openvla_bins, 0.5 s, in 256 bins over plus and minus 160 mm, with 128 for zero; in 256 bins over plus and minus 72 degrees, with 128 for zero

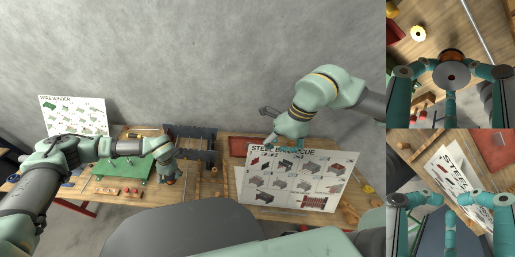R 296 65 484, 0 69 72, 95 -22 21, 24, tips 0 -20 132, 17 10 133, -17 10 132. L -114 230 649, 0 69 72, 98 13 -12, 41, tips 0 29 146, 24 -14 146, -25 -14 146. Base. Camera 1522, 0 -69 -72

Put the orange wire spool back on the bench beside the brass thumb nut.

128 128 128 128 128 128 43 128 128 128 128 128 128 128 128 128 128 142 145 128 127 127 47 128 128 128 128 128 128 128 128 128 128 128 128
